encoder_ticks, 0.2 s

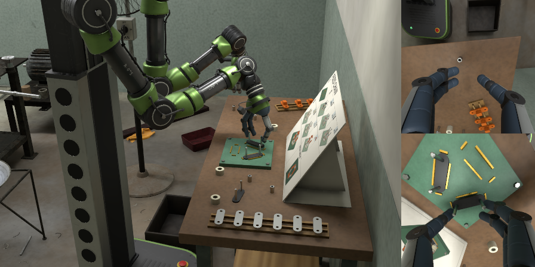R joints -52 21 86 -40 -98 -108, 455 148 55, 0 0 -100, -87 49 0, 46, tips 0 -32 145, 12 35 147, -12 27 146. L joints 41 -11 133 -29 -93 -140, 292 472 96, 0 0 -100, 1 100 0, 33, tips 0 26 145, 12 -25 147, -12 -25 147. Torso joints 656. Base. Camera 825 -1350 820, -32 84 -44, 94 35 -3
1455,2289,3031,1596,933,824,46,0,-32,145,12,35,147,-12,27,146,2510,1922,3558,1719,995,457,33,0,26,145,12,-25,147,-12,-25,147,656,0,0,2048

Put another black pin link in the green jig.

1453,2285,3028,1596,940,825,31,0,-27,144,12,26,146,-12,27,146,2510,1922,3559,1719,995,457,33,0,25,146,12,-24,146,-12,-25,147,656,0,0,2048
